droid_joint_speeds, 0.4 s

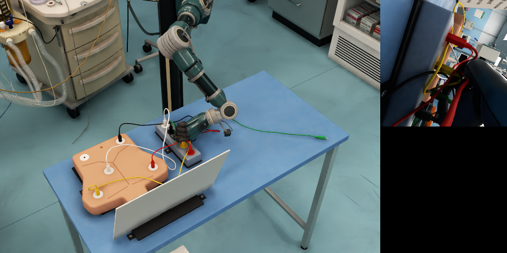R joints 32 102 -77 88 -122 107 -112, 64 -669 78, -92 17 -34, -18 -98 -1, 0, tips 18 37 106, 18 58 108, 7 45 62, -10 43 56, -22 42 51. Torso joints 681. Base. Camera 369 -1923 1340, -14 71 -69, 98 18 -1

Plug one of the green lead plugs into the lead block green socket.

[0.00, -0.01, 0.01, -0.01, 0.00, 0.01, 0.00, 1.00, 0.000, 0.000, 0.000, 0.000, 0.000, 0.000, 0.000, 0.000, 0.000, 0.000, 0.000, 0.000, 0.000, 0.000, 0.000, 0.000, 0.000, 0.000, 0.000]
